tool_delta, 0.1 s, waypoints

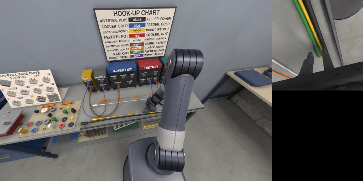R 85 686 391, -37 93 -3, 6 -1 -100, 24. Base. Head -8 48. Camera 718, 0 74 67, 100 0 0

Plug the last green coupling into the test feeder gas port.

R502485502500500500500 B500500500 E501500
